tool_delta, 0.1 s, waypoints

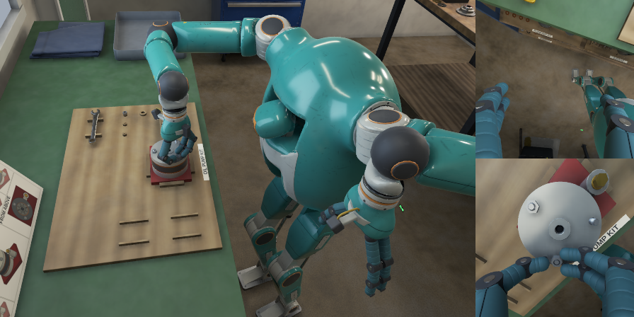R -115 732 746, 0 100 -1, 58 0 81, 13, tips 0 -16 129, 12 14 131, -12 15 131. L 238 557 358, -1 100 -1, -43 0 90, 126, tips 0 75 145, 12 -74 147, -12 -74 147. Base. Camera 822, 5 69 72, 100 -7 0

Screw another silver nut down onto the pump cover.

R500500501500500456501t500500500i500501499m500500500 L501501501500499500500 B500500500
